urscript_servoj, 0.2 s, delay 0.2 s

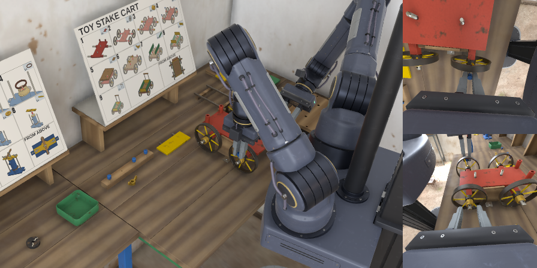R joints 75 41 17 116 20 53 -155, 265 -296 880, 18 82 -54, 98 -21 0, 33. L joints -29 54 17 113 -48 40 -17, 318 -55 899, 0 0 -100, -98 21 0, 11. Torso joints 576. Base. Camera -79 1102 1967, 32 -70 -64, -89 -46 6
servoj([1.3173, 0.7144, 0.3021, 2.0213, 0.3404, 0.9301, -2.7122]) # right
rq_move(179) # right
servoj([-0.5097, 0.9346, 0.2910, 1.9635, -0.8330, 0.6978, -0.3026]) # left
rq_move(230) # left
set_torso([0.576])
set_base([0.000, 0.000, 0.0000])

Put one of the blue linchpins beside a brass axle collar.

servoj([-0.5130, 0.9558, 0.2737, 1.9636, -0.8514, 0.6736, -0.2913]) # left
rq_move(254) # left
set_base([0.000, 0.000, 0.0002])
